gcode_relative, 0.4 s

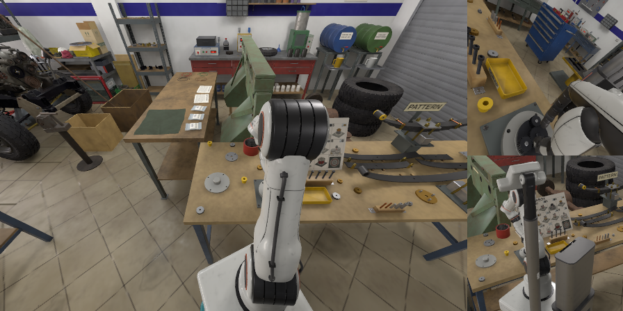R 364 -260 82, 0 0 -100, -99 -10 0, 8, tips 22 47 176, 21 90 179, 9 62 106, -14 57 94, -30 56 84. Base. Camera 16 121 720, 66 -31 -69, -42 -91 0

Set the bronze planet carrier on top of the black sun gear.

G91 G1 X-0.9 Y0.1 Z34.1 A0.0 B0.0 C0.0 S31.9
M100 (thumb) -0.3 -18.5 -0.5
M100 (index) 0.1 14.7 -1.4
M100 (base) -0.2 -0.3 0.0
